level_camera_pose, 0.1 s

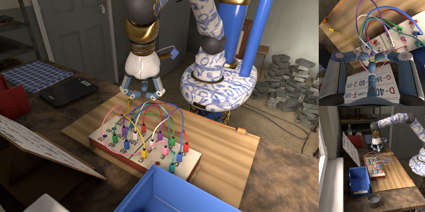R -36 316 504, -1 98 21, -5 21 -98, 17, tips 0 -17 133, 14 9 133, -14 8 132. Base. Camera 521, 2 58 82, 100 -3 0
R491579376499598521495521402017t500500500i500500500m500500500 B500500500

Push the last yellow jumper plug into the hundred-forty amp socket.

R486579392499594533498533406017
